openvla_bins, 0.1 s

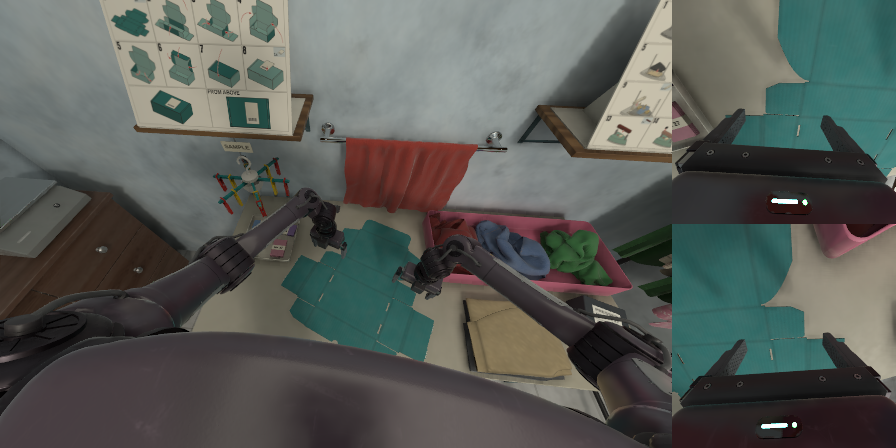R 259 219 773, -5 55 84, 88 42 -22, 110. L -25 97 859, 5 59 80, 88 35 -31, 110. Base. Head 10 55. Camera 848, 0 -57 -82

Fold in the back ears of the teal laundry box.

128 136 139 128 128 128 209 128 136 140 128 128 128 209 128 128 128 128 128
